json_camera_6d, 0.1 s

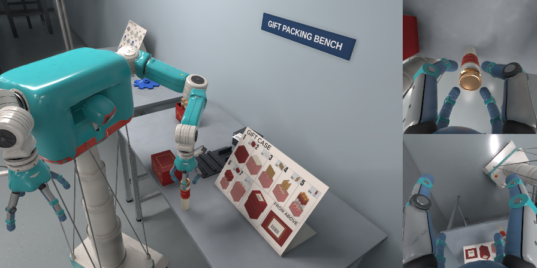R -378 165 679, -4 83 56, 48 -48 73, 126, tips 0 -73 123, 72 0 123, 0 72 123, -72 0 123. L -61 180 1106, -4 83 55, 100 7 -3, 51, tips 0 32 123, 33 0 123, 0 -32 123, -33 0 123. Base. Camera 916, 4 -83 -56
{"right": {"position": [-0.378, 0.165, 0.679], "rotation": [-0.875, -0.299, 0.381, 0.483, -0.478, 0.734], "gripper": 0.126, "thumb": [0.000, -0.073, 0.123], "index": [0.072, 0.000, 0.123], "middle": [0.000, 0.072, 0.123], "ring": [-0.072, 0.000, 0.123]}, "left": {"position": [-0.061, 0.180, 1.106], "rotation": [0.066, -0.549, 0.833, 0.997, 0.072, -0.031], "gripper": 0.051, "thumb": [0.000, 0.032, 0.123], "index": [0.033, 0.000, 0.123], "middle": [0.000, -0.032, 0.123], "ring": [-0.033, 0.000, 0.123]}, "base": [0.000, 0.000, 0.000]}

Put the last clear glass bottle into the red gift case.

{"right": {"position": [-0.378, 0.166, 0.679], "rotation": [-0.875, -0.299, 0.381, 0.483, -0.478, 0.734], "gripper": 0.126, "thumb": [0.000, -0.073, 0.123], "index": [0.072, 0.000, 0.123], "middle": [0.000, 0.072, 0.123], "ring": [-0.072, 0.000, 0.123]}, "left": {"position": [-0.061, 0.179, 1.106], "rotation": [0.066, -0.549, 0.833, 0.997, 0.072, -0.031], "gripper": 0.041, "thumb": [0.000, 0.027, 0.123], "index": [0.028, 0.000, 0.123], "middle": [0.000, -0.027, 0.123], "ring": [-0.027, 0.000, 0.123]}, "base": [0.000, 0.000, 0.000]}
